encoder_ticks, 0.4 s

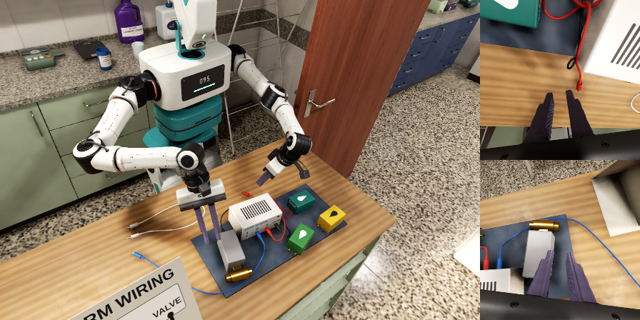R joints 80 54 -69 96 -113 86 67, 591 -321 125, 42 -5 -90, -44 -88 -15, 23. L joints 83 -9 -66 31 -97 113 50, 501 -3 81, -39 -6 -92, 14 -99 0, 23. Torso joints 373. Base. Camera 982 -656 919, -50 54 -68, 68 73 8
2956,2660,1268,3138,760,3030,2813,23,2998,1948,1293,2398,946,3331,2611,23,373,0,0,2048

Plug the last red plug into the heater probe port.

2957,2654,1267,3136,757,3033,2818,23,2997,1951,1294,2402,946,3330,2612,23,373,0,0,1979
